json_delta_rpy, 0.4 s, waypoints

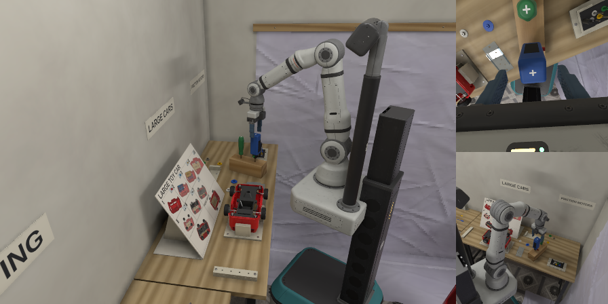R 456 53 239, 0 0 -100, 18 -98 0, 74. Camera -390 1251 867, 58 -68 -45, -76 -64 -2

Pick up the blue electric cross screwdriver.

{"arm": {"position": {"x": -0.3, "y": 0.4, "z": -74.7}}}
